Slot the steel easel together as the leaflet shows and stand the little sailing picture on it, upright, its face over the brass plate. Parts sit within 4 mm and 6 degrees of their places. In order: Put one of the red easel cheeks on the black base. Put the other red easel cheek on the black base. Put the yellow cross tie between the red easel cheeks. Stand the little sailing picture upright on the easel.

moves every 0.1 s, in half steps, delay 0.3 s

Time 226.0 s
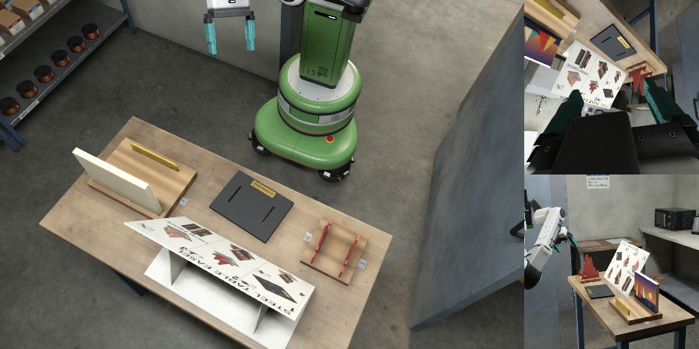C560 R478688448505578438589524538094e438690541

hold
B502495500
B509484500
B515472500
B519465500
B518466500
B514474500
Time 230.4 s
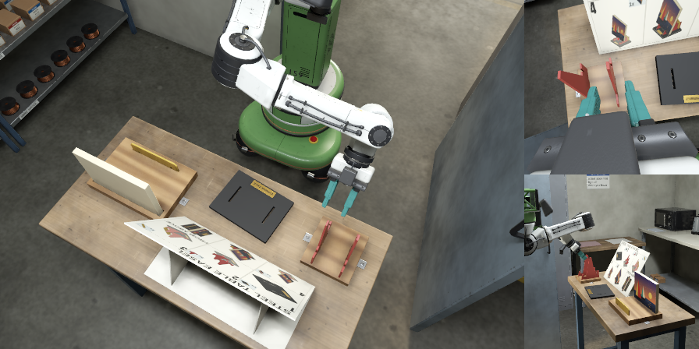C560 R540732356469578445413499549040e484659410

hold
hold
R498498501
hold
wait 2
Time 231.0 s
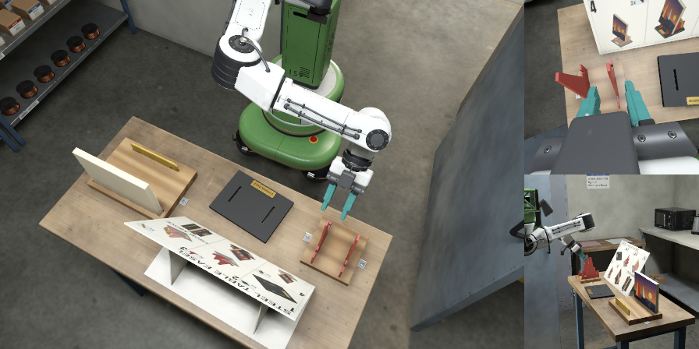C560 R540733355469578445413500549040e483659410

R492518486500498500493
R482540471500498500486
R475558458
R477562457500498500483
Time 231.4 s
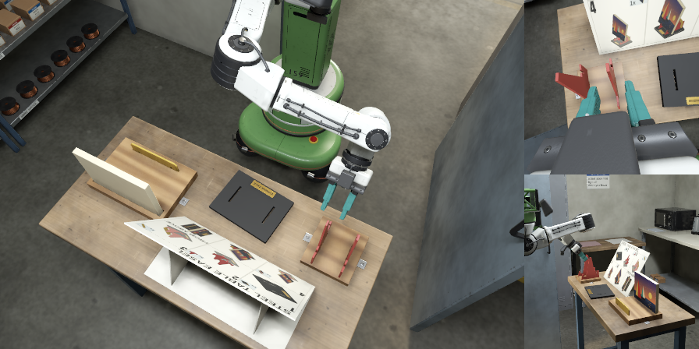C560 R539734355470578445412500548040e483659410

R481554462
R485540471
R491522485
hold
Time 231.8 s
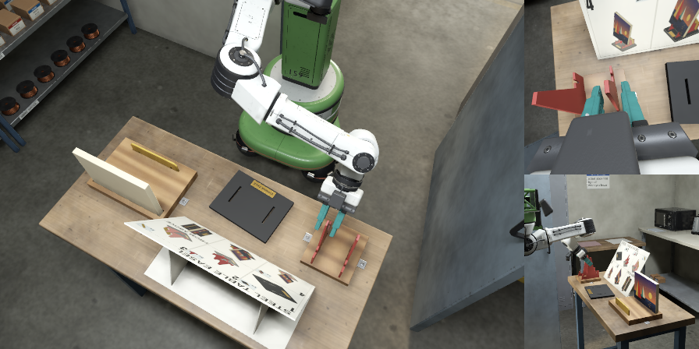C560 R534746346470578445412500547023e483667409

hold
R501498502500500500477
hold
hold
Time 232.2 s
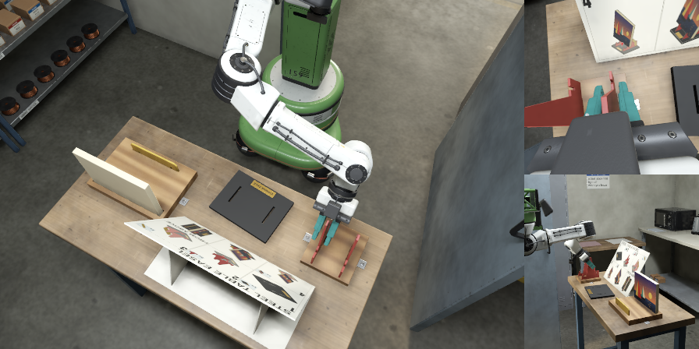C560 R533749344470578445412500547023e483669409

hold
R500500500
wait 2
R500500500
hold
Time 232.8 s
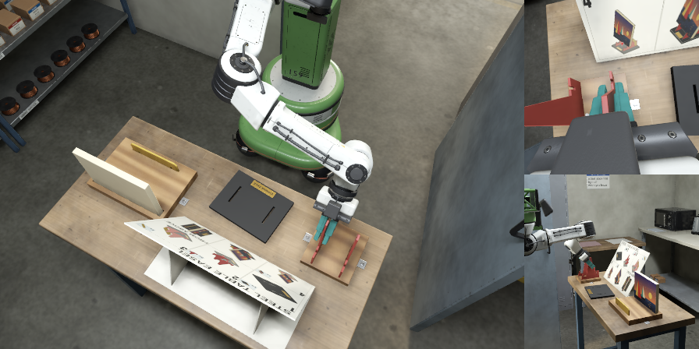C560 R533749344470578445412500547009e483669409

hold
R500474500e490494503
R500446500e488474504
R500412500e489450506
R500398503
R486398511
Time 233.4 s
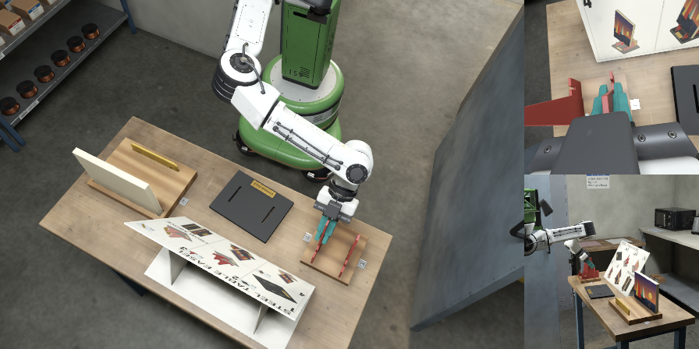C560 R533746344470578445412500547010e481667410

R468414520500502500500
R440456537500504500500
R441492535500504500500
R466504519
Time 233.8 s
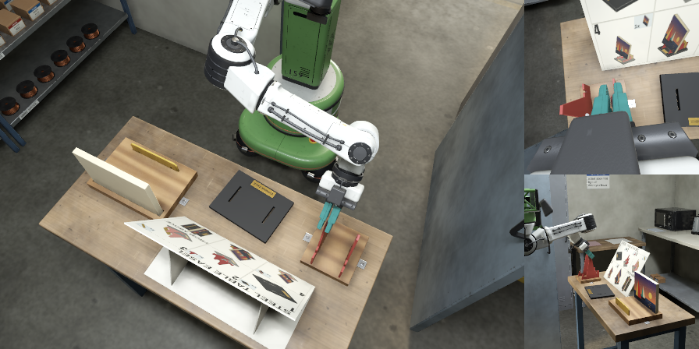C560 R531726345470578444412500547000e476655413

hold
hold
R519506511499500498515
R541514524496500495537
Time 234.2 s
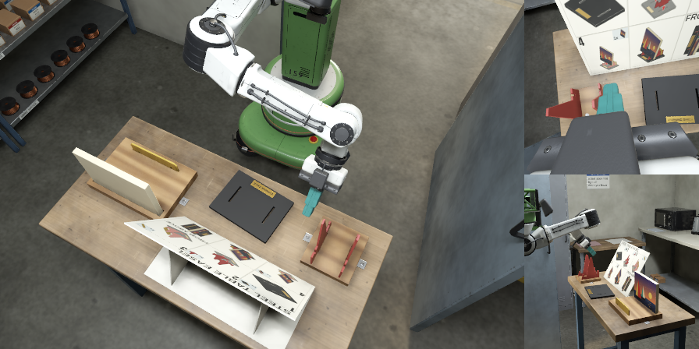C560 R523723351469577445413500549000e469652416

R560526532497500492500
R565534528497500492538
R552538518
R532534508499498498500
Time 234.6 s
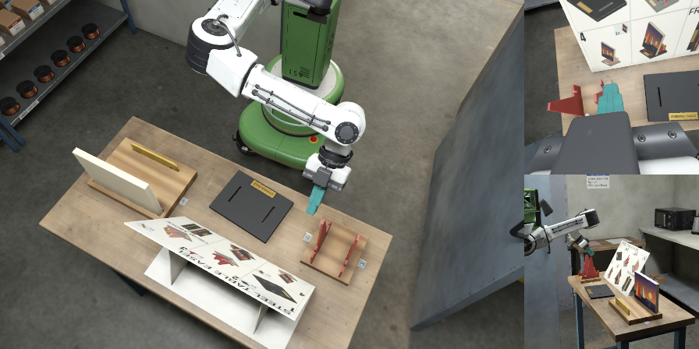C560 R528725354471577444413503549006e473654414

R513520500
R504508499
hold
hold
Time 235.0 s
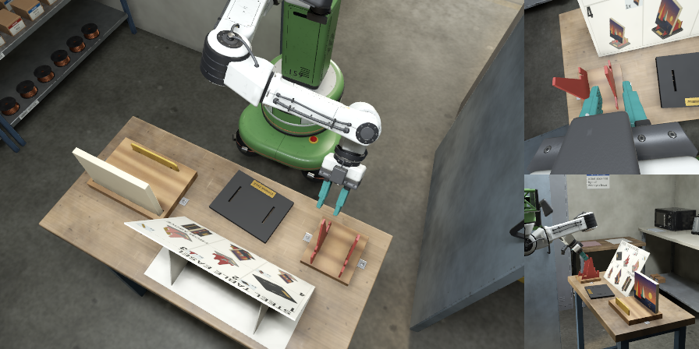C560 R537732357473577443413506548040e478658411

hold
hold
hold
R503498500
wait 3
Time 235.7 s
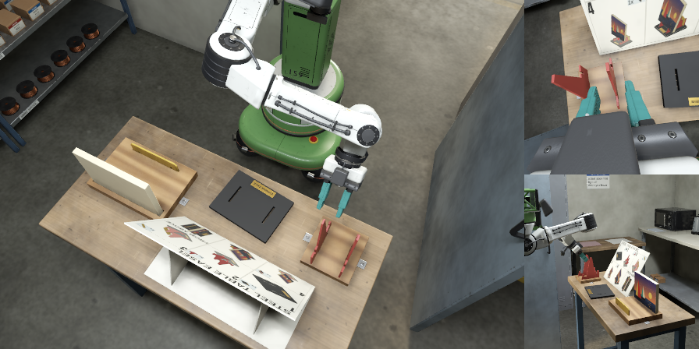C560 R538733357474577442413506548040e479658411

R492518486500500500493
R485540471499500498486
R478558459
R477560454500500500483
R481554459
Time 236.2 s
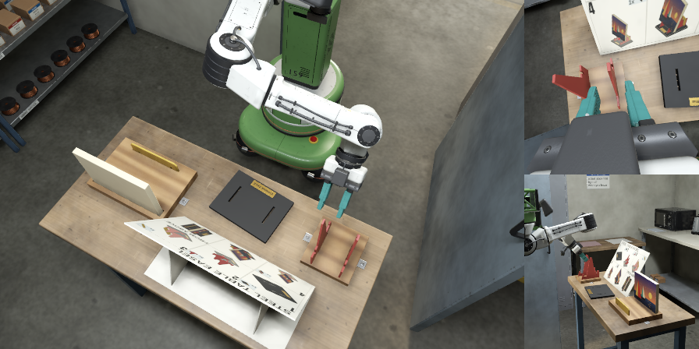C560 R537735355474577443413506548040e478661411

R487542470
R492520483
R496506495
hold
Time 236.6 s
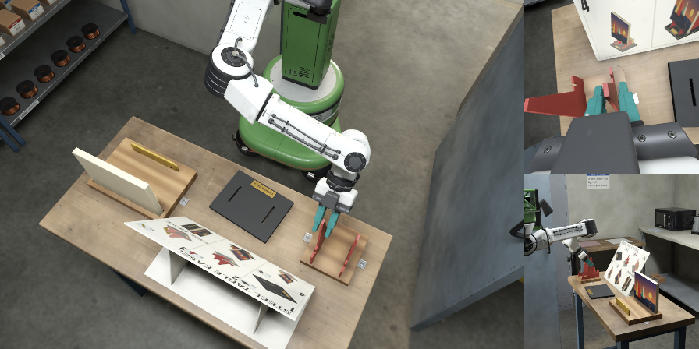C560 R533747346474577443413506548023e479669410

R500500500500498500477
hold
hold
hold
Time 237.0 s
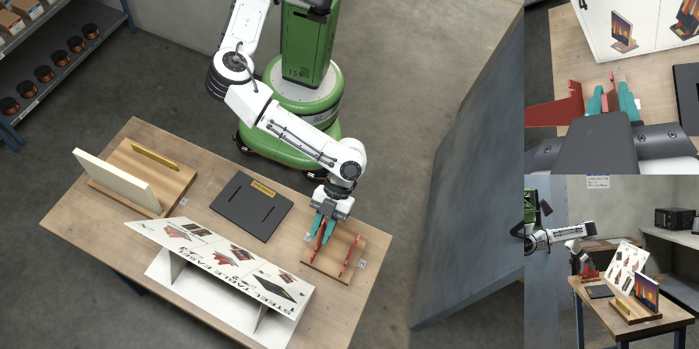C560 R532749344474577442412506548023e479669410

hold
hold
hold
hold
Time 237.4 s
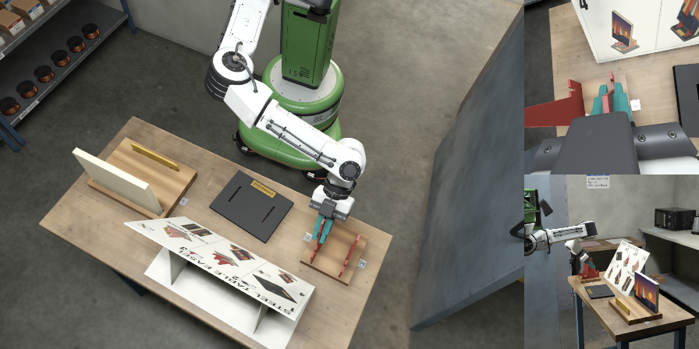C560 R532749344474577442412506548009e479669410

R500474503
R497448502
R494416502
R494400505
R484394512500502500500e472442516
R469408519
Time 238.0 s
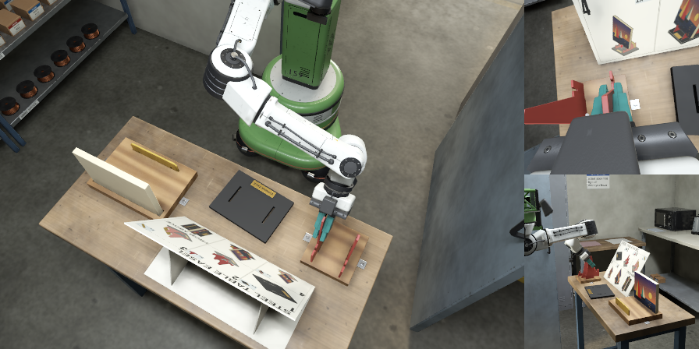C560 R532742345474577442412506547009e477663411

R443450534500504500500
R420488550501506502500
R407514557501506504500
R407520559
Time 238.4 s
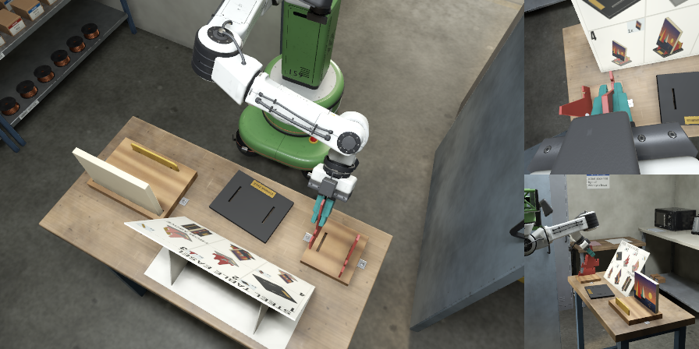C560 R527723348474578443413506548009e468652416

R407522559501506502500
R407522559504506502500
R407524559502506503500
R407522559502506503500e432500553
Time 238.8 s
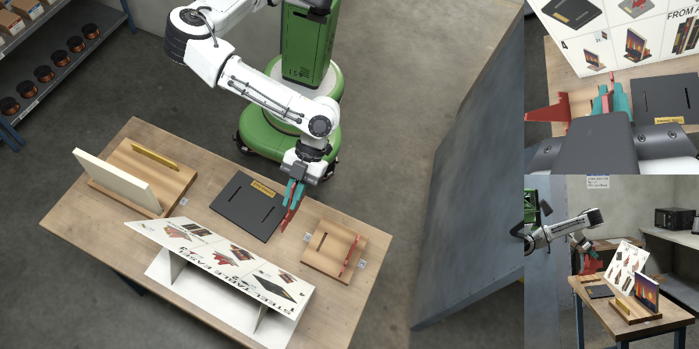C560 R508726360471577444414504551009e453649424

R410522557502506503500
R413526555
R425538550501504502500
R438546541501504502500
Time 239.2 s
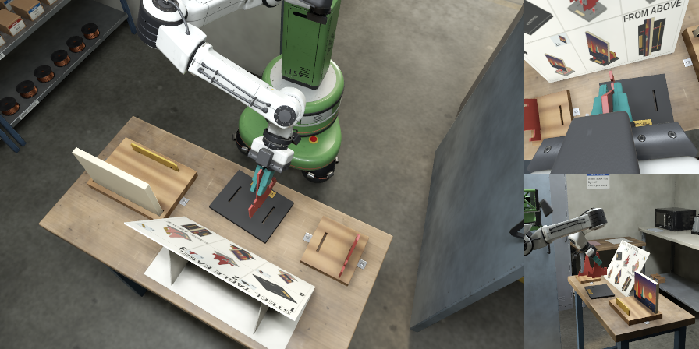C560 R488731372467578447416502555009e438649435

R461548528
R478540517
R491522507
hold
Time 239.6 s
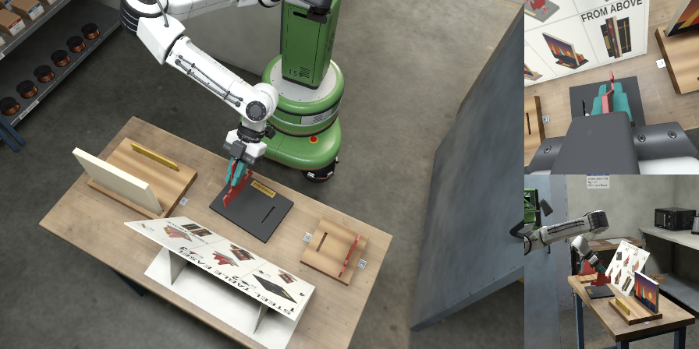C560 R473740381464578448418501557009e430652443

hold
R501496502
hold
R500500500
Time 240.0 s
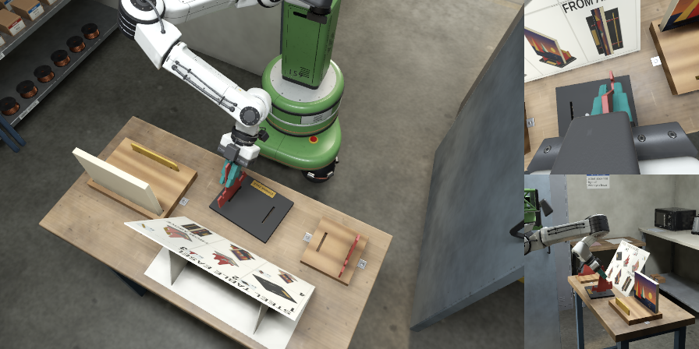C560 R472744383464578448418500557009e429654444

R500504500
R501508502
R501510502501502502500
R500510500
R500510500
R500508503
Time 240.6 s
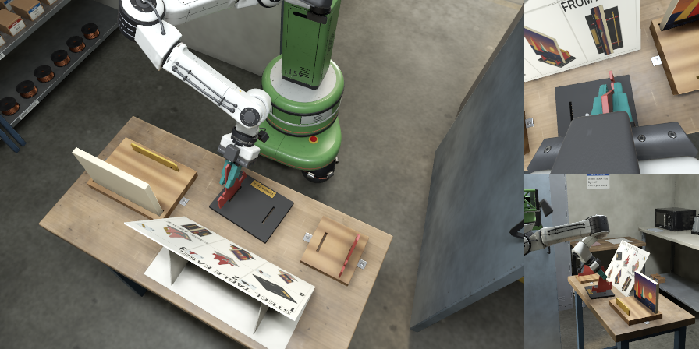C560 R472746383464578448418500557009e429656443

R501508502
R501508502
R500510500
R500510500
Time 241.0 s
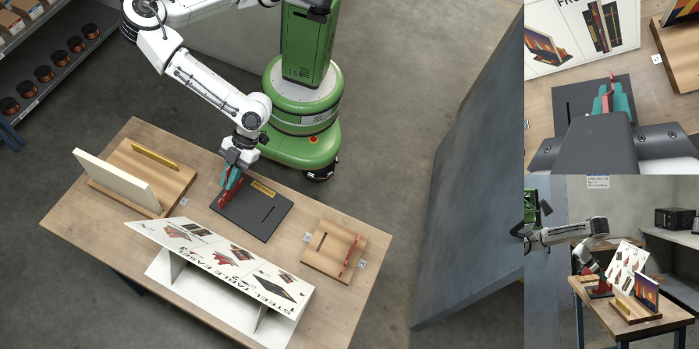C560 R471748383463578449418500558009e430657442

R501510502
R501508502
hold
R500498500
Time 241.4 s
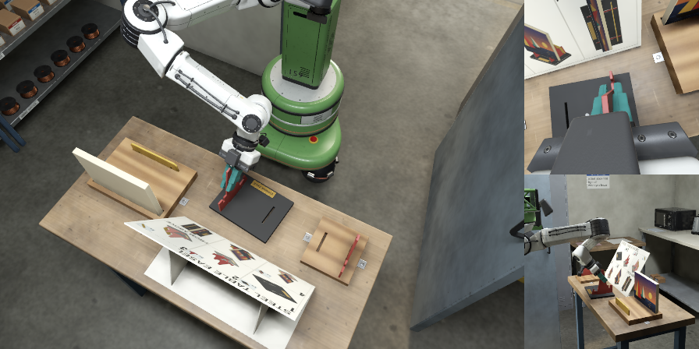C560 R471750383463578449418500558009e430659441

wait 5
R500500500500500500522
hold
hold
hold
R501498502
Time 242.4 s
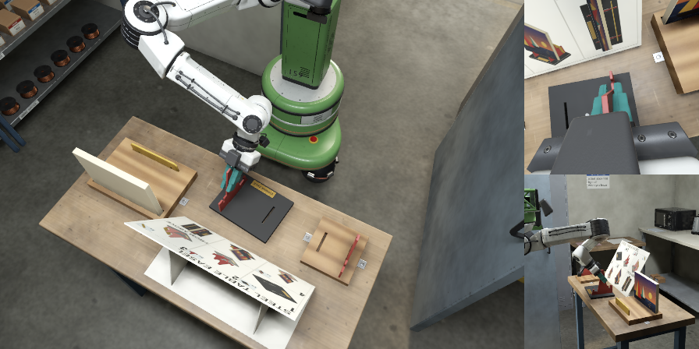C560 R472750383463578449418499558009e430659441

hold
hold
hold
hold
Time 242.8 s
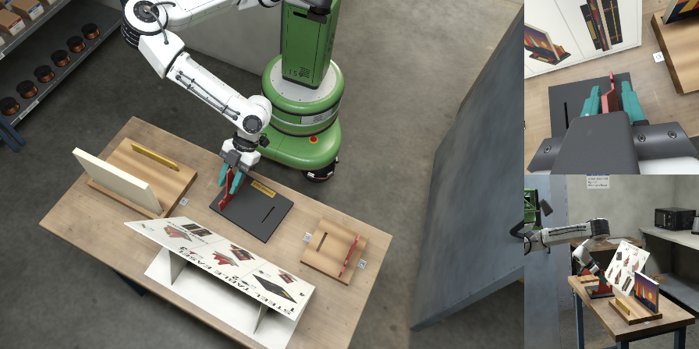C560 R472750383463578449418499558031e430659441

hold
hold
R508482514
R520464530500500500503
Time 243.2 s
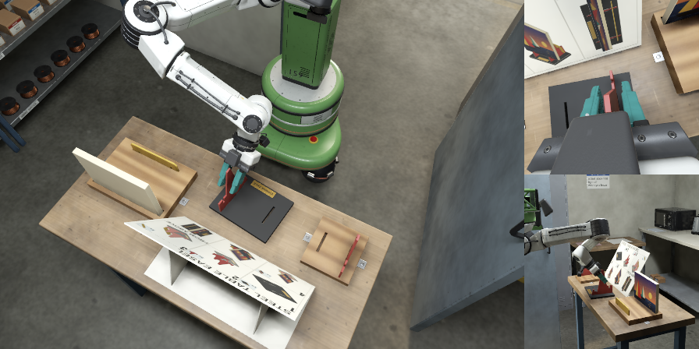C560 R472750383463578449418499558031e430659441

R533442545
R542430551500500500505
R557430542500498500500
R573440522
